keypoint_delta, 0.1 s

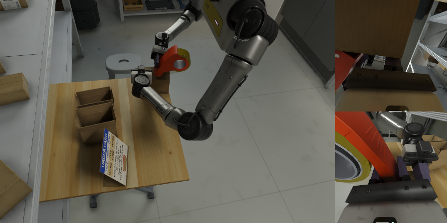R 27 808 883, -1 3 -100, -96 -27 0, 30. L -63 845 884, -3 30 95, -100 0 -3, 0. Base. Camera 1079, 6 80 60, 100 -7 0

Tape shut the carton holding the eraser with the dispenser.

R532503500471491501530505501 L502502499495502500504502501 B500500500
